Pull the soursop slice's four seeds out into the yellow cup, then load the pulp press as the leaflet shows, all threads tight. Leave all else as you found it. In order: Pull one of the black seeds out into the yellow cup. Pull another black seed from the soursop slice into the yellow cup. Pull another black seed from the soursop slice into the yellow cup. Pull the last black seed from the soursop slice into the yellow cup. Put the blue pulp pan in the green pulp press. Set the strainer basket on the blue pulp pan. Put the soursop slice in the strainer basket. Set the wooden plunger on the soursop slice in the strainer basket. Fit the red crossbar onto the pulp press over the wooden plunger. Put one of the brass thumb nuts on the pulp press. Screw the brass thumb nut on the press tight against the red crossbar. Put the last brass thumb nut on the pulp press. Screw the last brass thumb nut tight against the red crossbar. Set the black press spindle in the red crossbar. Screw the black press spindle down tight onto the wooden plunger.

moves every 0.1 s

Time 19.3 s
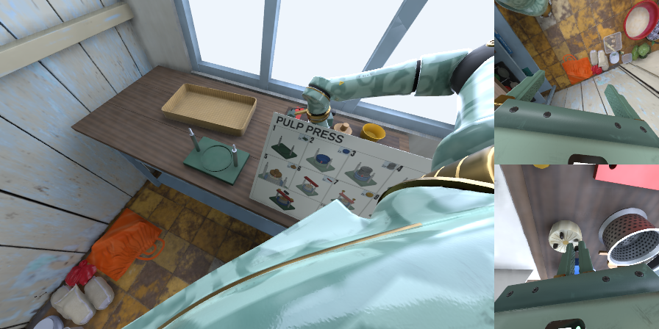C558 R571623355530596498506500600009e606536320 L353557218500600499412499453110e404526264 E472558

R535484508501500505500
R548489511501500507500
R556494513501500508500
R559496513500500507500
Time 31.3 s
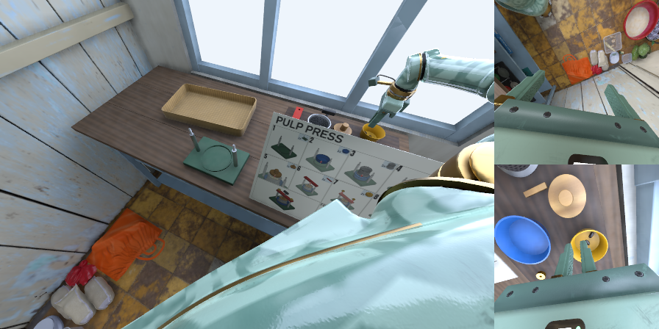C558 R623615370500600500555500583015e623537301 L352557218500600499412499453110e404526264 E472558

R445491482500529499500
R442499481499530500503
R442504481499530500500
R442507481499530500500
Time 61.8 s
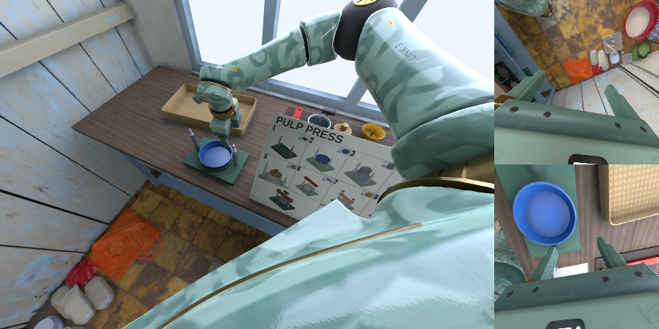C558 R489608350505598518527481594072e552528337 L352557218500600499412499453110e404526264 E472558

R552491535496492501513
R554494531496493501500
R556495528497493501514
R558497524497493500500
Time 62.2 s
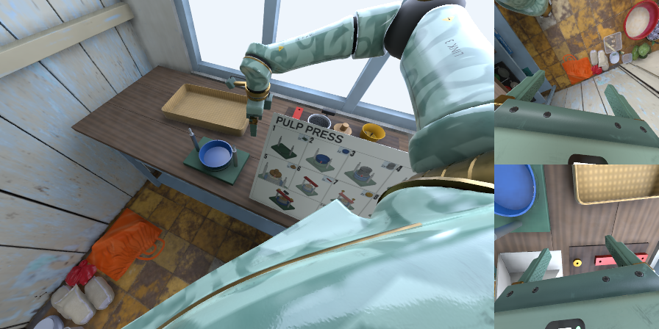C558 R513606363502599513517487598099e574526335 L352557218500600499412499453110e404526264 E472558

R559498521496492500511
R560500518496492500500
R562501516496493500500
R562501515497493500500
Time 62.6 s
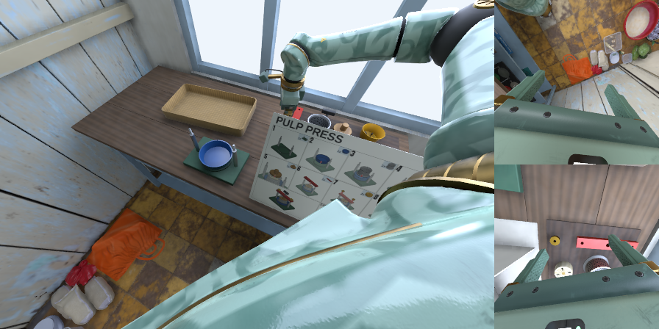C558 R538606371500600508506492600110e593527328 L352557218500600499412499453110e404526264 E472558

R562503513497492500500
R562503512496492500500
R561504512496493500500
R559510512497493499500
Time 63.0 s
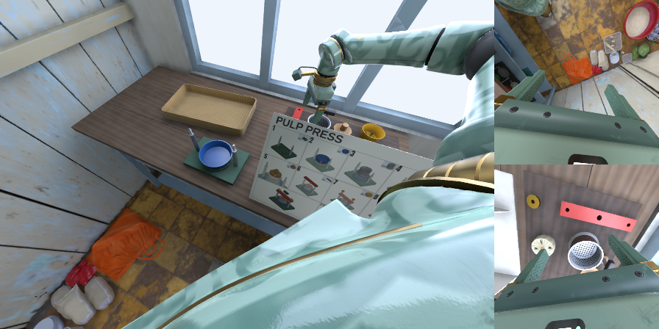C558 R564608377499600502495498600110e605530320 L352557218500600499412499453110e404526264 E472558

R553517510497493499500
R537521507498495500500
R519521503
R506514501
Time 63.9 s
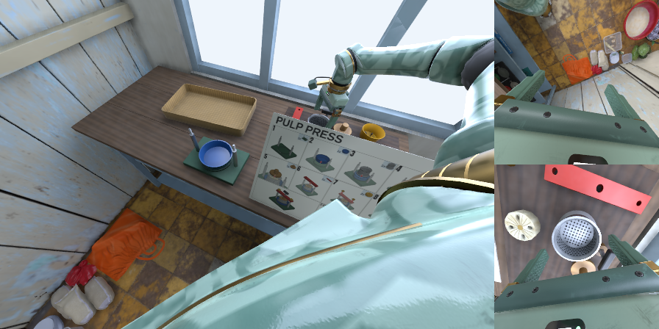C558 R578617379499600500490500599110e607534319 L352557218500600499412499453110e404526264 E472558

R498516500500500499500
R498518500
R499514500
R500508499
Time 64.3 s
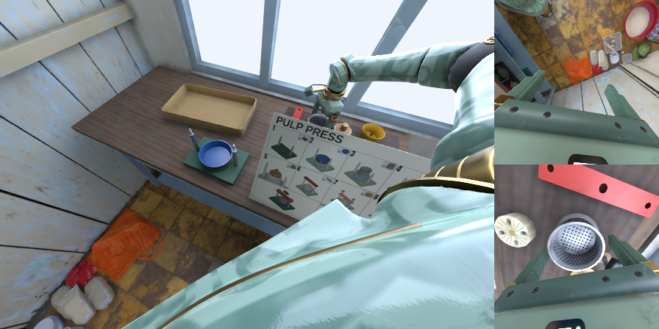C558 R577623380500600500490500599110e605536320 L352557218500600499412499453110e404526264 E472558

hold
hold
R500499500500500500479
hold
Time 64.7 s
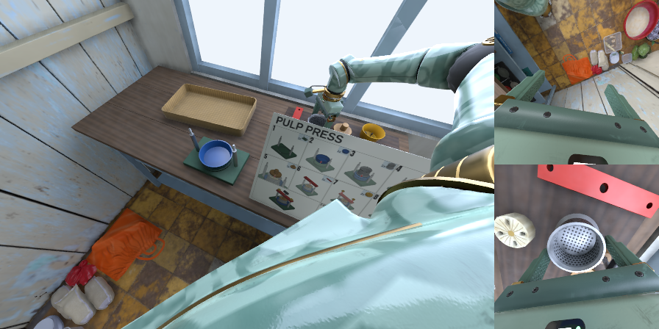C558 R577624379500600500490500599099e605536321 L352557218500600499412499453110e404526264 E472558

hold
hold
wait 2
R499487499500500500504
R494475500
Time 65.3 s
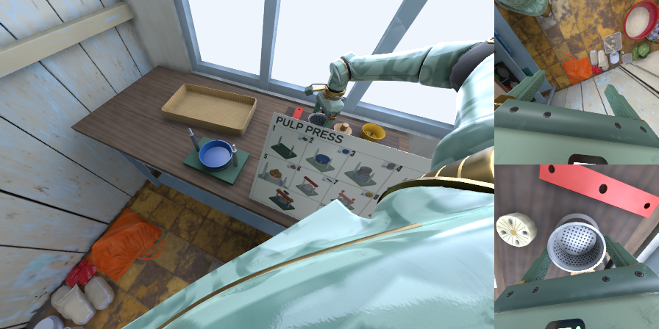C558 R577621379500600500490500599093e605535320 L352557218500600499412499453110e404526264 E472558

R479470500
R462473499
R448481499
R442490499
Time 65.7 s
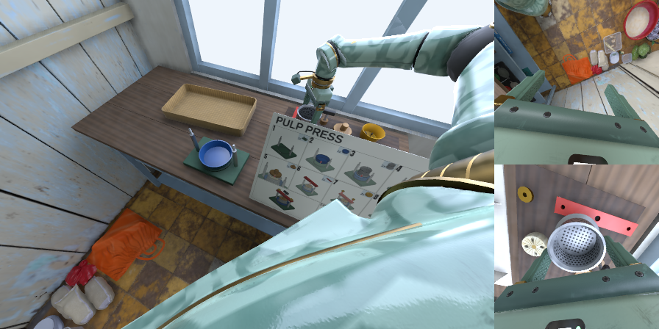C558 R560612379501600500490500599093e601532323 L352557218500600499412499453110e404526264 E472558

R440496499
R439496498e463495520
R439496496
R439496494
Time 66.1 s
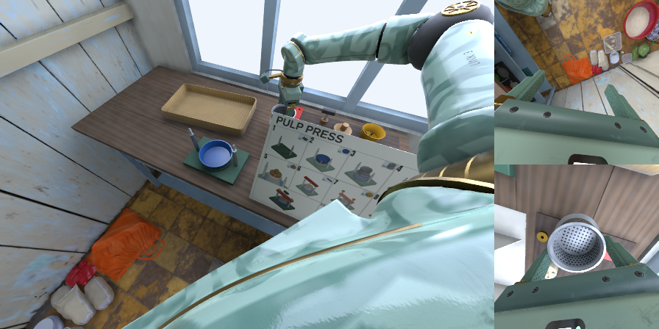C558 R534610378501600500490500599093e586530331 L353557218500600499412499453110e404526264 E472558

R440496490500501500500
R441496485
R442496481
R444496477
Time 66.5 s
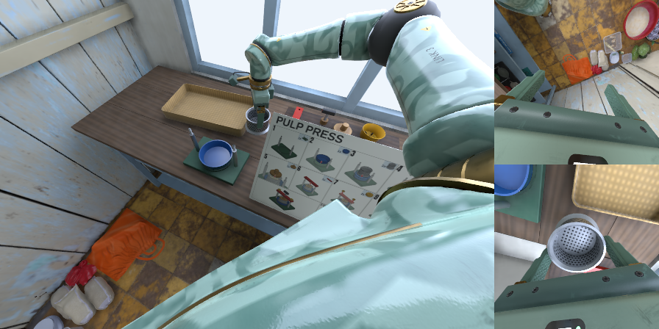C558 R509609372501600500491500600093e569530336 L353557218500600499412499453110e404526264 E472558

R447496472
R449496467
R452496463
R454496460
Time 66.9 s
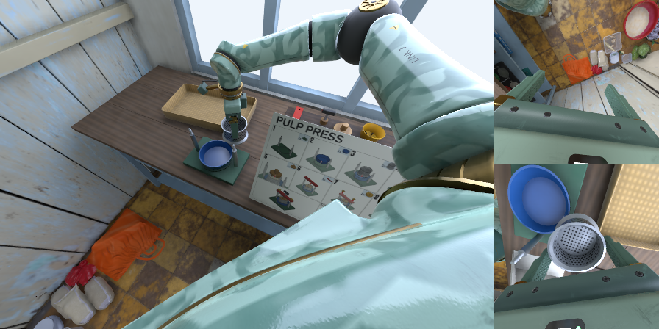C558 R487608357501600500491500600093e555530337 L353557218500600499412499453110e404526264 E472558

R457497459
R461498462
R471503471
R481507481
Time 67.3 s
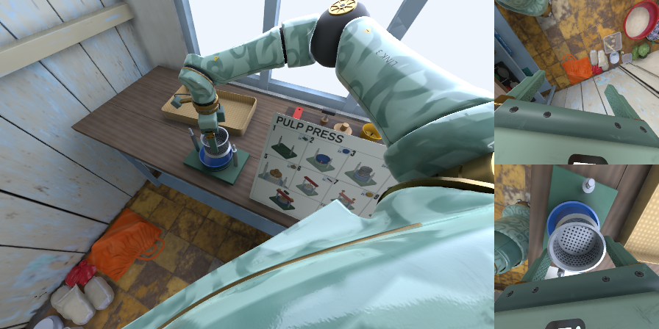C558 R473609343501600500491500600093e542530336 L353557218500600499412499453110e404526264 E472558

R491506491
hold
hold
hold
R501507500
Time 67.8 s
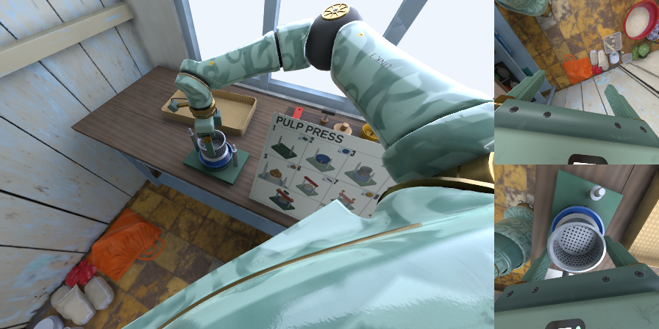C558 R471610342500600499491501600093e540532335 L353557218500600499412499453110e404526264 E472558

R502515500
R502519500
R501518500501501500500
R500515500
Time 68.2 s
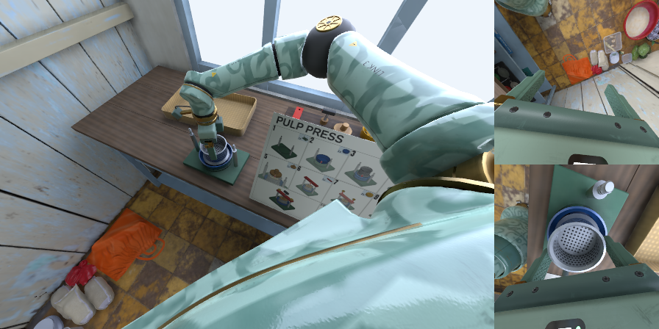C558 R472617342500600500491500600093e539536335 L353557218500600499412499453110e404526264 E472558

R500510499
R501504499
hold
hold
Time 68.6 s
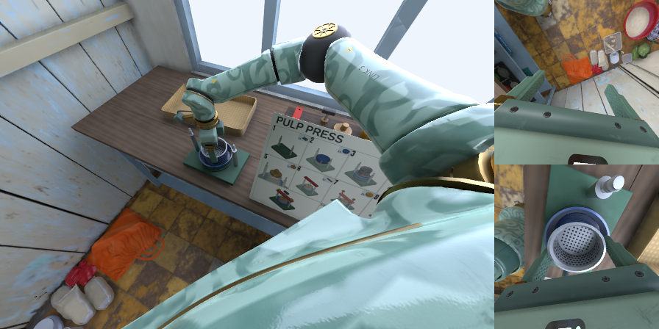C558 R472620342500600500491500600093e539538335 L352557218500600499412499453110e404526264 E472558

hold
R500500500500500500515
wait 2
R500499499
hold
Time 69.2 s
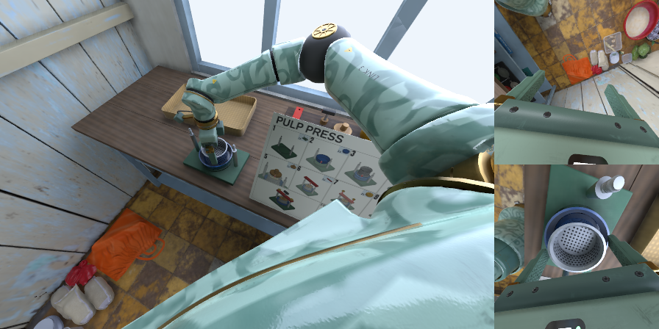C558 R472620342500600500491500600108e539538335 L353557218500600499412499453110e404526264 E472558

hold
hold
R501486501
R504473504500500500495
R512471517
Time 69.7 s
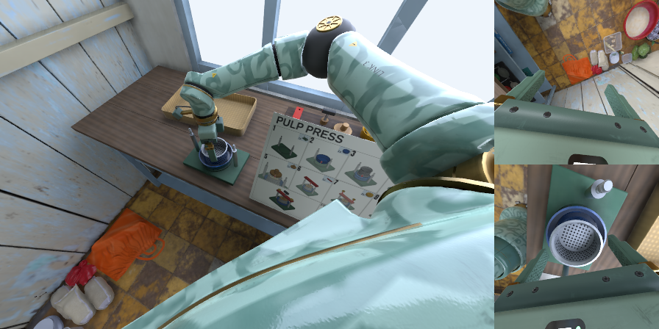C558 R472615343500600500491500600108e540534335 L353557218500600499412499453110e404526264 E472558

R523479531500499500494
R532491543499499500494
R540500546
R549507539500500500494
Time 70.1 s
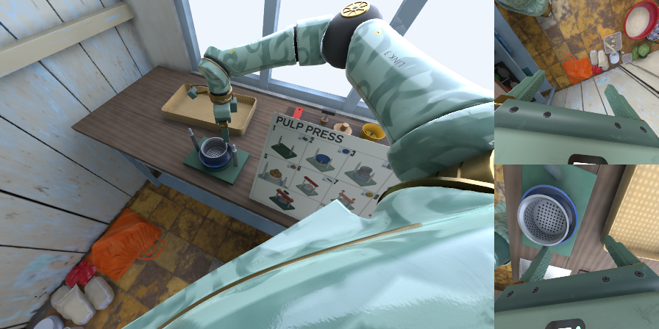C558 R485610359500600499490501600097e550532337 L353557218500600499412499453110e404526264 E472558

R556508528
R562508514501500500494
R564507503
R564507494500500500494
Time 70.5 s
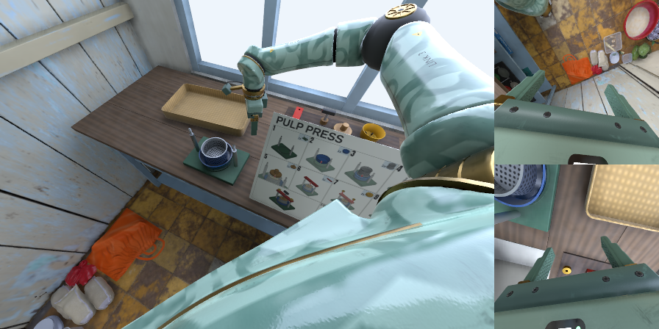C558 R510613366500600500490500600085e571532336 L352557218500600499412499453110e404526264 E472558

R564508488e555496484
R563507483500500500497
R562506480
R561507479
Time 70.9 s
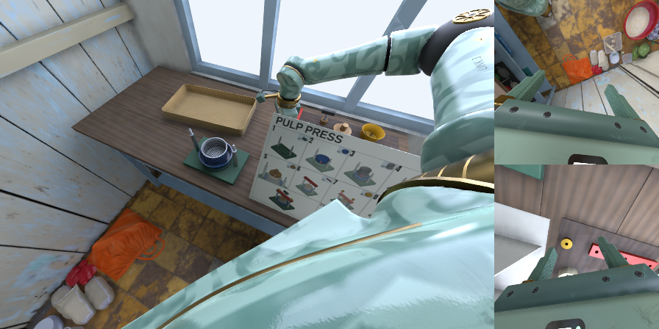C558 R536617360499600500490499600076e594532327 L352558219500600499412499453110e404526264 E472558

R561507479
R560507479
R556508480
R543511484
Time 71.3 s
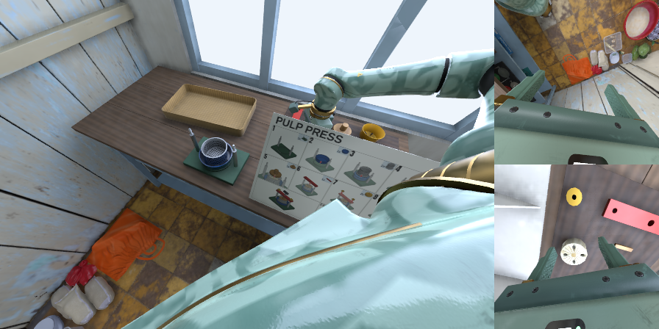C558 R561621352499600500490500600076e614535312 L352557219500600499412499453110e404526264 E472558

R527512490
R513508496
R504503499
hold
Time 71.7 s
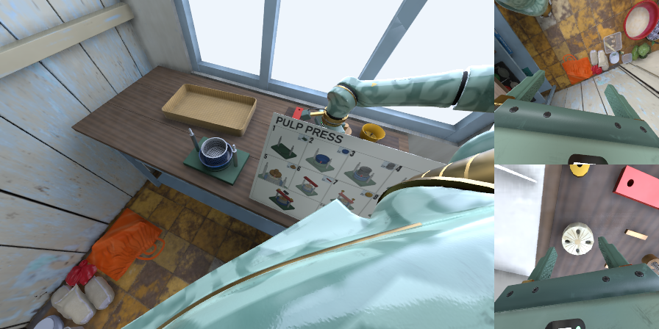C558 R569624349500600500490500600076e618536307 L352557219500600499412499453110e404526264 E472558

hold
R500507501
R501514502500499500500
R501516501
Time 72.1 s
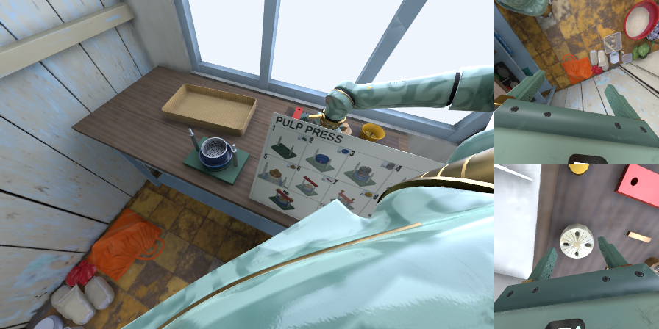C558 R569628350500600500489500599076e617537308 L352558219500600499412499453110e404526264 E472558

R500512500e497505503
R500506499e500504500
Re501504498
R500499500501500500500
